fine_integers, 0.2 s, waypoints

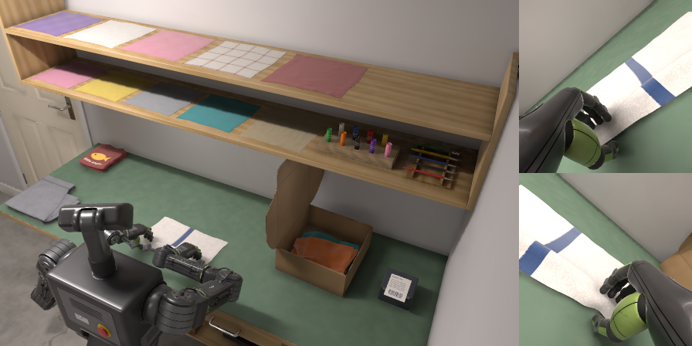R 478 85 20, 25 -2 -97, 97 -5 25, 34, tips 15 24 124, 21 72 125, 4 74 125, -13 71 122, -28 74 109. L 479 307 21, 26 -4 -96, -96 8 -26, 33, tips 15 -25 124, 21 -71 125, 4 -75 124, -13 -73 122, -28 -75 109. Base. Camera -534 -763 1384, 73 37 -58, 46 -89 0
47805,8491,2014,21312,20266,2559,3384,1482,2436,12360,2109,7222,12513,414,7417,12503,-1288,7143,12182,-2773,7369,10935,47869,30707,2051,-20034,21750,-3096,3263,1504,-2512,12356,2119,-7074,12485,404,-7476,12433,-1270,-7271,12176,-2794,-7496,10884,0,0,0

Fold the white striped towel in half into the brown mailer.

47779,8381,1783,21337,20257,2523,3099,1509,2721,12398,2110,6997,12508,364,7262,12496,-1288,6801,12181,-2772,7029,10935,47970,30671,1965,-20035,21755,-3083,2757,1488,-2619,12337,2121,-6964,12482,404,-7174,12497,-1270,-6949,12178,-2795,-7168,10885,1,-1,2
